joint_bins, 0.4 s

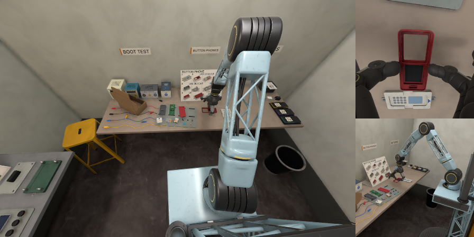R joints 10 39 -4 107 6 34 -11, 685 -145 866, 1 1 -100, 99 -12 0, 47, tips 0 -37 158, 30 109 169, 0 33 160, -30 109 169. Torso joints 495. Camera 15 195 1639, 61 -6 -79, -9 -100 0

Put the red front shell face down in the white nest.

166 130 155 125 100 129 34 53 128 128 128 128 128 128 128 128 128 128 128 128 128
